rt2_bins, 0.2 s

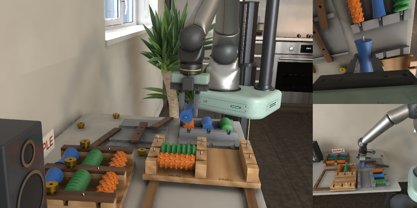R 531 136 112, 0 0 -100, -39 92 0, 31. Base. Camera 1411 676 409, -77 -58 -26, -61 80 2

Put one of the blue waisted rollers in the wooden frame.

0 142 133 135 128 130 75 255 128 128 128
